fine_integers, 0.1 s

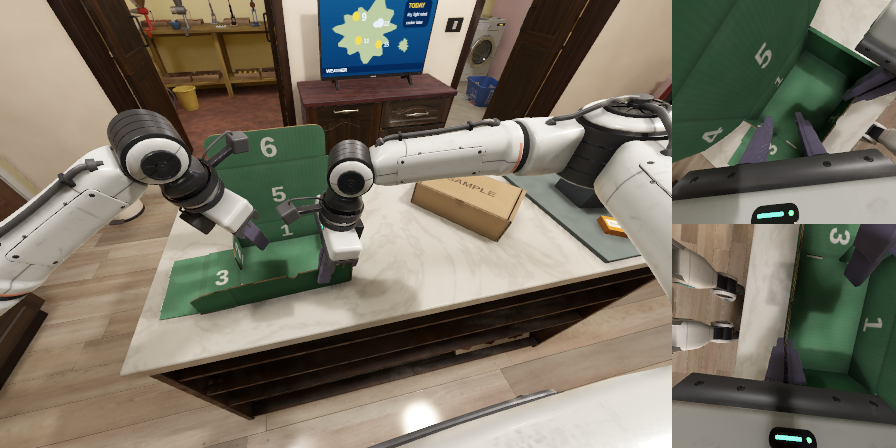R 422 -62 908, 2 18 -98, 100 0 2, 3. L 504 64 974, 29 -19 -94, -72 -69 -8, 42. Base. Head -14 46. Camera 148 -21 1346, 68 -17 -72, -25 -97 0
42178,-6240,90780,-21320,-21375,-2111,268,50402,6436,97372,27849,-12090,5319,4171,0,0,0,-2479,7996

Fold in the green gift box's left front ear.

42177,-6180,90780,-21328,-21374,-2118,0,46844,10535,97787,28367,-10450,4624,4171,-1,-12,-3,-2450,7993
